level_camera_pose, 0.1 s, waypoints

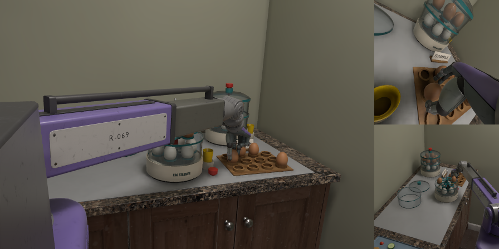R 186 394 999, 0 100 0, 47 0 88, 53, tips 15 14 122, 24 82 123, 6 81 123, -8 31 79, -18 32 70. Base. Camera 440, 1 27 96, 100 -3 0
R547598500500600500547500588053t500500500i500500500m500500500r500500500l500500500 B500500500

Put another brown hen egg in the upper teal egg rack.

R547600500500600500547501588053l500500501 B500501500
